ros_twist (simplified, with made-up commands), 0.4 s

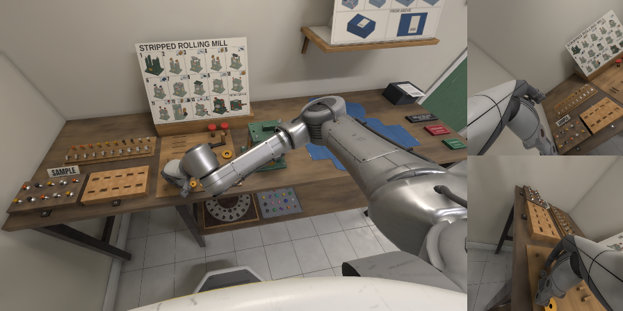R 478 136 15, 2 3 -100, 56 83 4, 14, tips 16 29 122, 18 73 124, 7 47 80, -11 44 72. L 435 517 445, 0 0 -100, -100 0 0, 104, tips 9 10 133, 25 -112 135, 6 -113 135, -11 -113 131. Base. Head -9 51. Camera 129 -9 598, 61 -10 -78, -16 -99 0

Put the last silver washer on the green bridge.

right_twist: {linear: {x: 0.001, y: 0.000, z: -0.002}, angular: {x: 0.00, y: 0.00, z: 0.00}}
right_gripper: {position: 0.007}
right_thumb: {thumb_x: 0.002, thumb_y: 0.011, thumb_z: 0.000}
right_index: {index_x: 0.003, index_y: -0.014, index_z: 0.000}
right_middle: {middle_x: 0.000, middle_y: 0.000, middle_z: 0.000}
right_ring: {ring_x: 0.000, ring_y: 0.000, ring_z: 0.000}
left_twist: {linear: {x: 0.000, y: 0.000, z: 0.000}, angular: {x: 0.00, y: 0.00, z: 0.00}}
left_gripper: {position: 0.104}
left_thumb: {thumb_x: 0.000, thumb_y: 0.000, thumb_z: 0.000}
left_index: {index_x: 0.000, index_y: 0.000, index_z: 0.000}
left_middle: {middle_x: 0.000, middle_y: 0.000, middle_z: 0.000}
left_ring: {ring_x: 0.000, ring_y: 0.000, ring_z: 0.000}
cmd_vel: {linear: {x: 0.000, y: 0.000}, angular: {z: 0.000}}
head: {pan: 0.00, tilt: 0.00}
